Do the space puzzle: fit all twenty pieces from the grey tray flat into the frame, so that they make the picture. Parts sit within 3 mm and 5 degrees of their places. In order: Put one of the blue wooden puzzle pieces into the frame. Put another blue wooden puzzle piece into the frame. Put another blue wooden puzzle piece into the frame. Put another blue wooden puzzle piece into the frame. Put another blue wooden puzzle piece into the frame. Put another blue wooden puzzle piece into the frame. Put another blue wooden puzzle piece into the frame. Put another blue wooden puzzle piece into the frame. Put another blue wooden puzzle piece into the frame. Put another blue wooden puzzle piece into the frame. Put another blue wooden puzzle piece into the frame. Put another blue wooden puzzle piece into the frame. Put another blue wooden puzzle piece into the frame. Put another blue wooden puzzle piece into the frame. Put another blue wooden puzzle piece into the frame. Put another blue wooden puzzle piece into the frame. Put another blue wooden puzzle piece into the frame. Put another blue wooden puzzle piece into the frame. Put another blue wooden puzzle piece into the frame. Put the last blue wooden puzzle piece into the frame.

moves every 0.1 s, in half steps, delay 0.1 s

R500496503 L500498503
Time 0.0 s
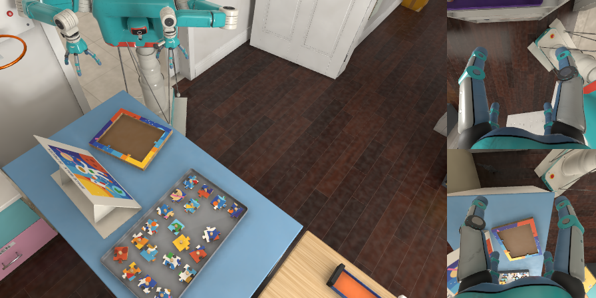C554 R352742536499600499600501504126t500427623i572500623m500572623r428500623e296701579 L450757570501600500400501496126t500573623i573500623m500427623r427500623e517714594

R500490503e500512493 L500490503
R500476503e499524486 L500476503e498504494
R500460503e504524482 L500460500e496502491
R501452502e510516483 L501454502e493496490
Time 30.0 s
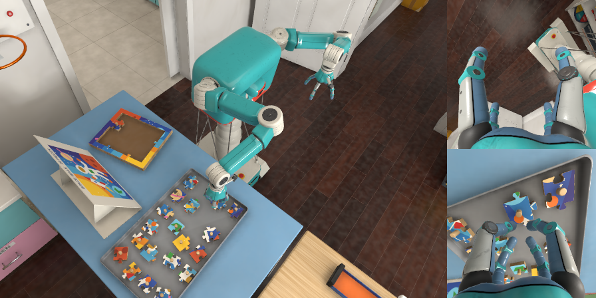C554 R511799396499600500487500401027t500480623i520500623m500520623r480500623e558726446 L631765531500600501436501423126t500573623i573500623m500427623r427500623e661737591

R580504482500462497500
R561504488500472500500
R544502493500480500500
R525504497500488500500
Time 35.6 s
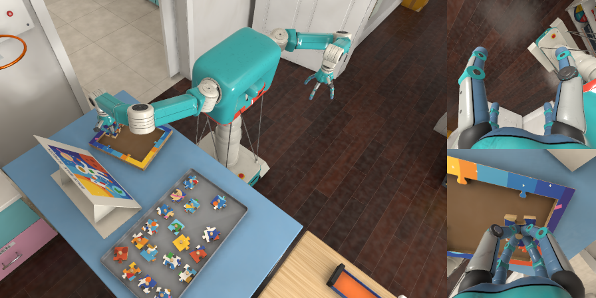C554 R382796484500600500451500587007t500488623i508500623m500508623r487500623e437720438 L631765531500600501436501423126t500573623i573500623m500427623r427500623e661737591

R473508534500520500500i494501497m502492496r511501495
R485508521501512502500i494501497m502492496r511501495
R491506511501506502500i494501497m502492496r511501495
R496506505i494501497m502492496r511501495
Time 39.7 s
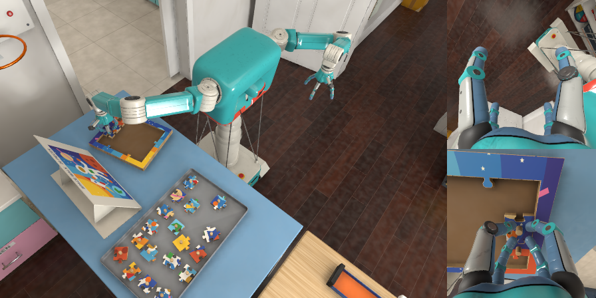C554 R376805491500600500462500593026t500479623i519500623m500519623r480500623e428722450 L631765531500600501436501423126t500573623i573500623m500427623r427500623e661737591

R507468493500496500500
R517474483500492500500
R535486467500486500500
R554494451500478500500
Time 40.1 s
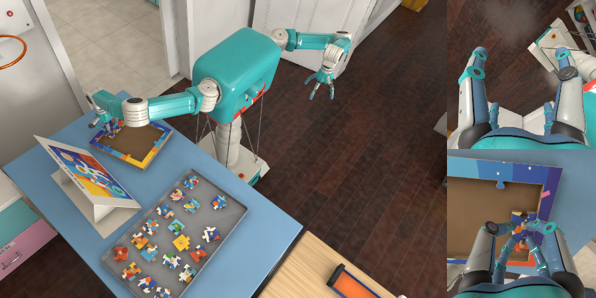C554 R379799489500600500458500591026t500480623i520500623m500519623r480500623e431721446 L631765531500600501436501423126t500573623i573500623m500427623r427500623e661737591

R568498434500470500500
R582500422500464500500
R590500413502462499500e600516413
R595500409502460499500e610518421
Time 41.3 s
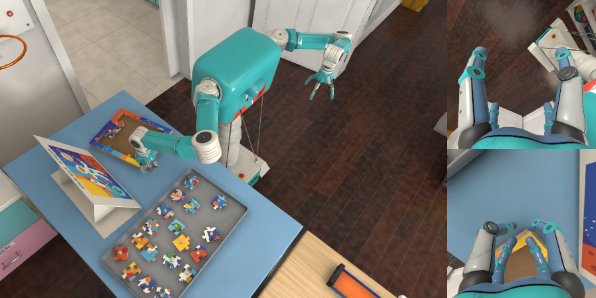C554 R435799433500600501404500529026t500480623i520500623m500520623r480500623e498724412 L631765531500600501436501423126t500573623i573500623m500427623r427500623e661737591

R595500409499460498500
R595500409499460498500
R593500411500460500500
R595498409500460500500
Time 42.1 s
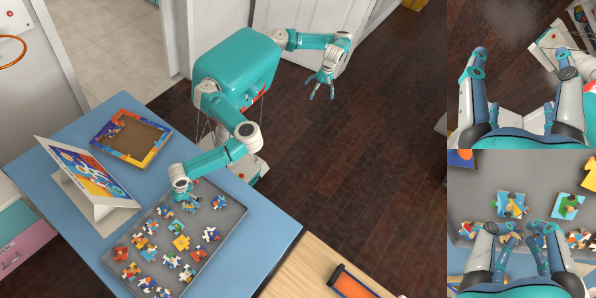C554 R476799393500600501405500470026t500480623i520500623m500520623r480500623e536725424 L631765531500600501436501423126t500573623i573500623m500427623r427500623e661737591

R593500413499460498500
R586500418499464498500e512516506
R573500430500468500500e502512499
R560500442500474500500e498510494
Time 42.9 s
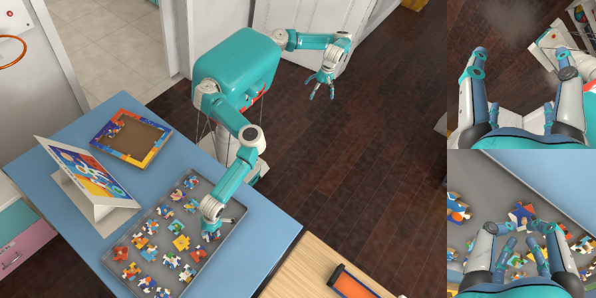C554 R504800365500600501425500433026t500480623i520500623m500520623r480500623e540731426 L631765531500600501436501423126t500573623i573500623m500427623r427500623e661737591

R502500496
hold
hold
hold
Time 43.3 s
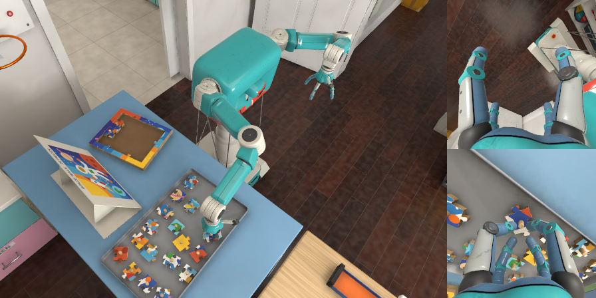C554 R505801364500600501426501433026t500480623i520500623m500520623r480500623e539732425 L631765531500600501436501423126t500573623i573500623m500427623r427500623e661737591

R497508500
R497520500
R497528500
R498526501t500505500i496500500m500496500r504500500
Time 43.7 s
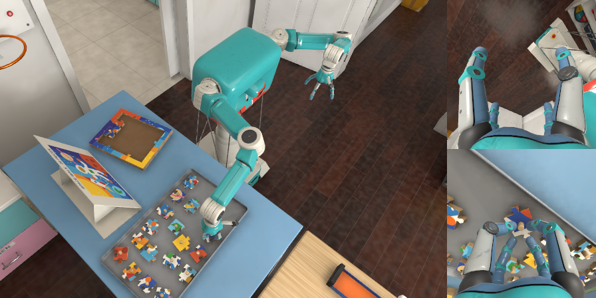C554 R504804364500600501426501433026t500480623i520500623m500520623r480500623e539733425 L631765531500600501436501423126t500573623i573500623m500427623r427500623e661737591

R498522501i495500500r505500500
R498514501t500505500m500495500r505500500
R500506500t500505500i495500500m500495500r506500500
Rt500505500i495500500m500495500r506500500
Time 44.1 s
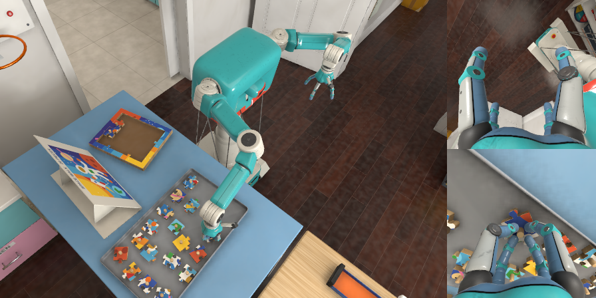C554 R504808364500600501426501433017t500485623i515500623m500516623r484500623e539737424 L631765531500600501436501423126t500573623i573500623m500427623r427500623e661737591

Rt500505500i495500500m500495500r506500500
Rt500505500i495500500m500495500r506500500
Ri495500500m500497500r506500500
Rt500503498i497500498m500497498r504500497
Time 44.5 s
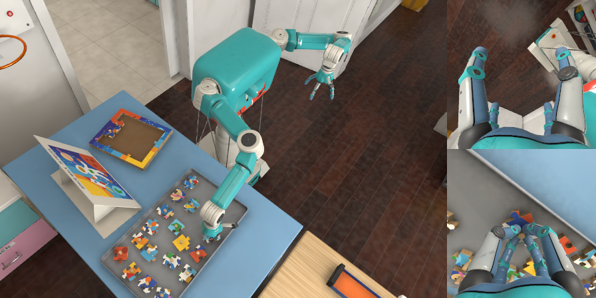C554 R505808364500600500426500433009t500489624i511500624m500512624r488500624e539737424 L631765531500600501436501423126t500573623i573500623m500427623r427500623e661737591

R498496501t500506496i492500495m500491495r509500494
R498488501t500509494i487500492m500487492r514500491
R498476501i488500493r513500493
R498462501t500508496
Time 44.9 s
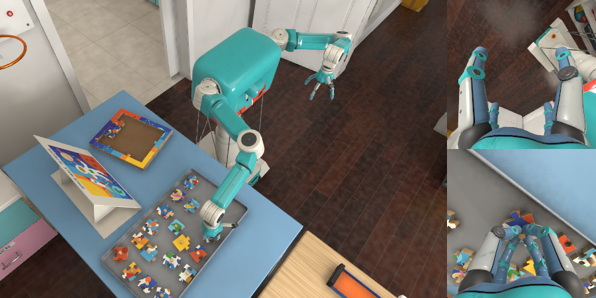C554 R504807364500600500426500433007t500491623i510500623m500511623r490500623e539736425 L631765531500600501436501423126t500573623i573500623m500427623r427500623e661737591

R497452502m500488494e501470504
R490450507500506500500t500506496i491500495m500490495r511500494e500464503
R482454516500516500500t500505497i493500496m500492496r509500495
R463470531500530500500
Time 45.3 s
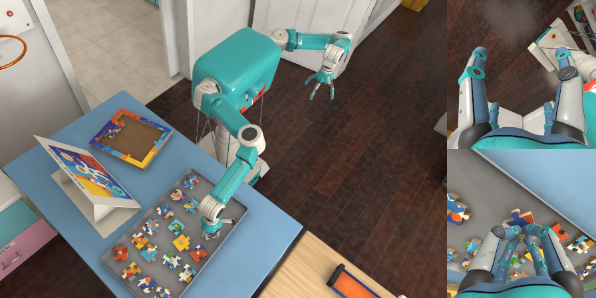C554 R503798365500600500424500435007t500490623i510500623m500511623r490500623e539731425 L631765531500600501436501423126t500573623i573500623m500427623r427500623e661738591

R447484546500544500500
R428492561501560502500i492500496
R415494574501572502500e498490501
R408496581498580501500e488488494
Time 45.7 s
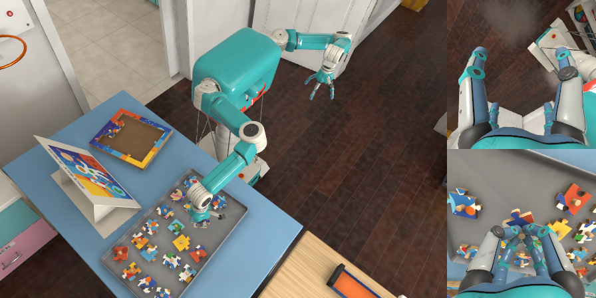C554 R491795376500600501406500467007t500490623i510500623m500511623r490500623e540727427 L631765531500600501436501423126t500573623i573500623m500427623r427500623e661738591

R405496588500582500500e482492488
R407496589501582502500e477494485
R407496589501584502500
R409496593500584500500t500506497i491500495m500491495r510500495
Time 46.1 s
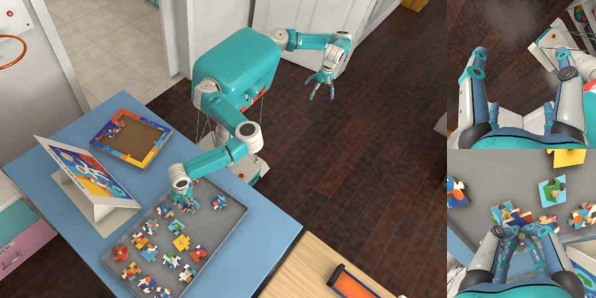C554 R472795395500600500404500528007t500490623i510500623m500511623r490500623e536725425 L631765531500600501436501423126t500573623i573500623m500427623r427500623e661737591

R410496594500582500500
R410498594501584502500
R413496595501584502500i491500496
R414496596501582502500
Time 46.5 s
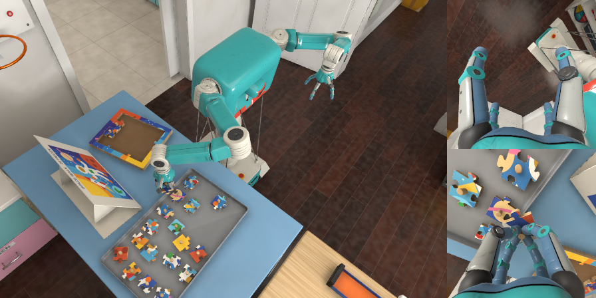C554 R453795415500600500439500579007t500490623i510500622m500511623r490500623e525726418 L631765531500600501436501423126t500573623i573500623m500427623r427500623e661737591

R415496598500582500500
R416498600500582500500
R418498601501584502500
R419496600501584502500
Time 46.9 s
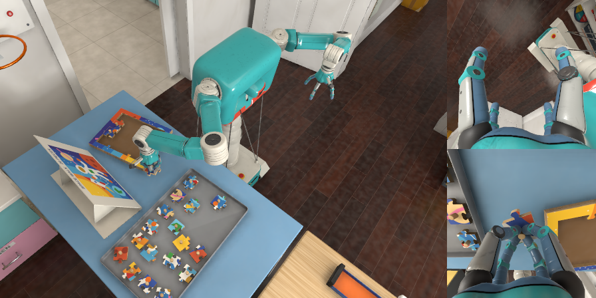C554 R435795436501600500496500600007t500490623i510500623m500511623r490500623e505727412 L631765531500600501436501423126t500573623i573500623m500427623r427500623e661737591

R420496602500584503500
R422496603498582501500
R424498604500582500500
R426498605501582502500
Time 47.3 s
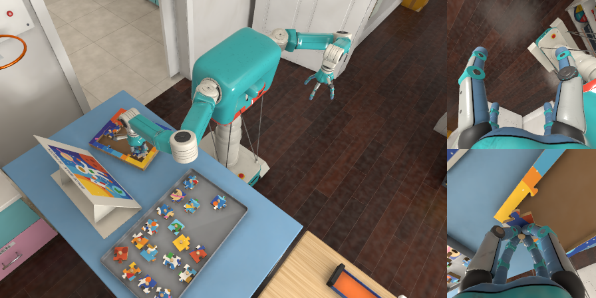C554 R419795458500600500555500583007t500490623i510500623m500511623r490500623e478727413 L631765531500600501436501423126t500573623i573500623m500427623r427500623e661737591

R427496607501582502500
R432498601500580500500
R437500597500576500500t500507497i490500495m500490495r511500495
R445502584501564502500i489500494m500489494r512500494
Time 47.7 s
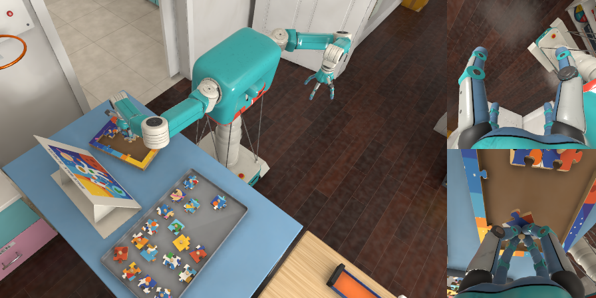C554 R404795481501600500593499537007t500490623i510500623m500511623r490500623e451723425 L631765531500600501436501423126t500573623i573500623m500427623r427500623e661737591

R455504572501554502500t500508496
R467506553500542503500t500505497i492500496m500492496r509500495
R477508536498530501500
R485508523500518500500
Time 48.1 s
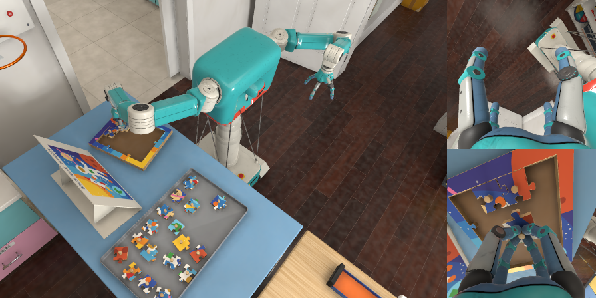C554 R396797495500600500600500500007t500490623i510500623m500511623r490500623e437720438 L631765531500600501436501423126t500573623i573500623m500427623r427500623e661737591

R492506513500510500500
R496506505501504502500
R498506501
R500506500
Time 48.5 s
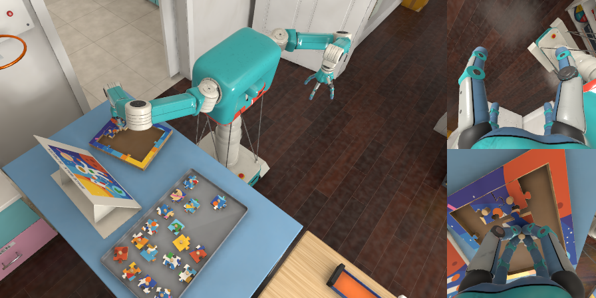C554 R394798498500600500600500493007t500490623i510500623m500511623r490500623e434720442 L631765531500600501436501423126t500573623i573500623m500427623r427500623e661737591

R500506500
R500506500
hold
hold
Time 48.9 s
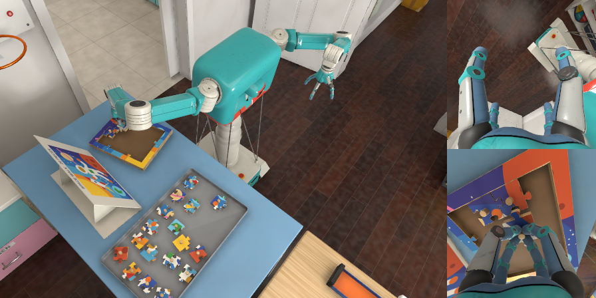C554 R394800497500600500600500494007t500490623i510500623m500511623r490500623e434720442 L631765531500600501436501423126t500573623i573500623m500427623r427500623e661737591

hold
R500508500500494500500
R502518499500490500500
R502520499499492498500
R500516500
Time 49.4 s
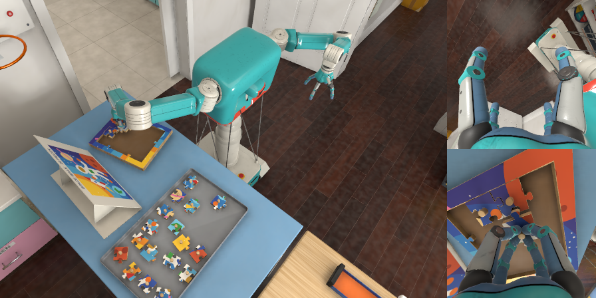C554 R394802497500600500600500497007t500490623i510500623m500511623r490500623e434720443 L631765531500600501436501423126t500573623i573500623m500427623r427500623e661737591

R498514501
R500512500
R500510500
R500512500
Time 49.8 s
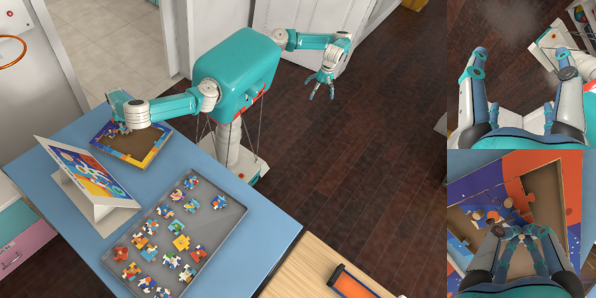C554 R395806497500600500600500499007t500490623i510500623m500511623r490500623e433721444 L631765531500600501436501423126t500573623i573500623m500427623r427500623e661737591

R498512501
R498510501
R498506501
Rt500506497i490500495m500490495r511500495
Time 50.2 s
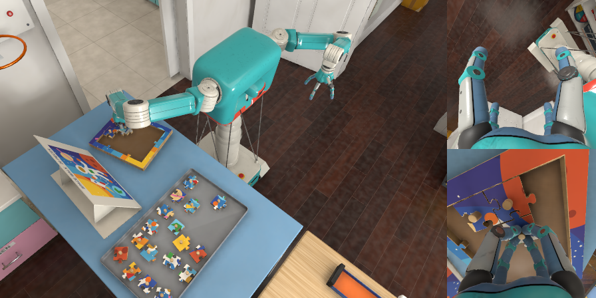C554 R395808497500600500600500499007t500490623i510500623m500511623r489500623e432721445 L631765531500600501436501423126t500573623i573500623m500427623r427500623e661737591

Rt500507497i489500494m500489495r512500494
Rm500488494
Rt500505498i491500496m500491496r509500496
Rt500502499i497500499m500497499r503500499
R498504501t500499500i501500500m500501500r499500500
Rt500497500i502500500m500502500r498500500
Rt500496500i504500500m500503500r496500500
R500500500t500495500i505500500m500505500r495500500
R500496500t500490500i509500500m500509500r491500500
R498490501t500490501i509500501m500510501r490500501
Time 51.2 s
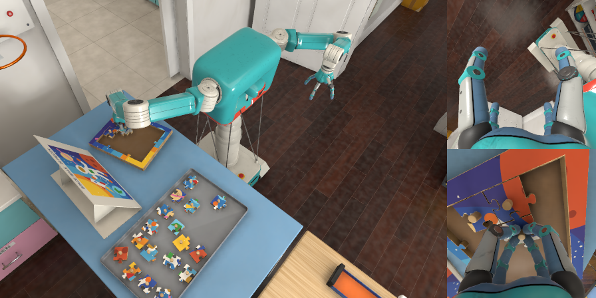C554 R395808497500600500600500499012t500487622i513500622m500513622r487500622e432721445 L631765531500600501436501423126t500573623i573500623m500427623r427500623e661738591

R498480501t500493501i505500501m500505501r494500501
R500470500t500499501m500501501r498500501
R500466497t500501500m500499500
R503468490500494500500r501500500
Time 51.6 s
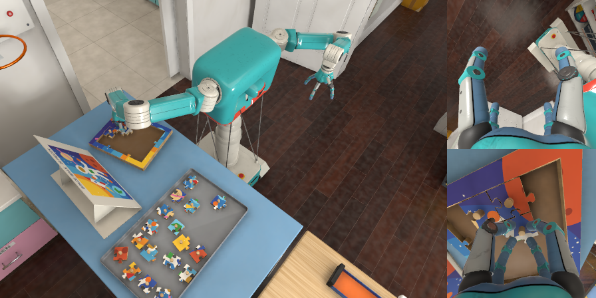C554 R395804497500600500600500499029t500478624i520500623m500521623r479500623e433721444 L631765531500600501436501423126t500573623i573500623m500427623r427500623e661737591

R509472479500486500500
R518484457500476500500
R526494437500464500500
R538498416502450499500
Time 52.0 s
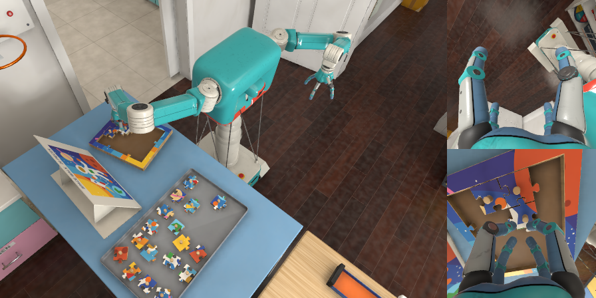C554 R397799492500600500600500509027t500480623i520500623m500520623r480500623e438720438 L631765531500600501436501423126t500573623i573500623m500427623r427500623e661737591

R549498401502440499500
R557500395500436500500e597518430
R563500393499434498500e608520435
R569500394499432498500
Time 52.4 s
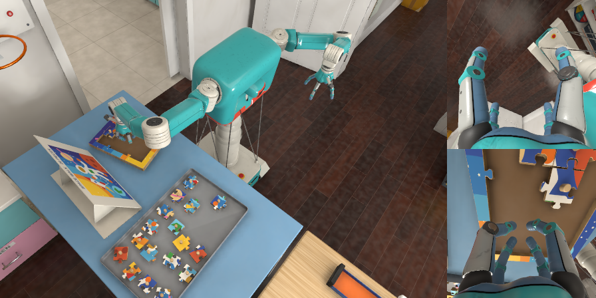C554 R406799472500600500588500548027t500480623i520500623m500520623r480500623e455723423 L631765531500600501436501423126t500573623i573500623m500427623r427500623e661738591

R576500396499432498500
R579498401500432500500
R583498406502432499500
R589500409502432499500
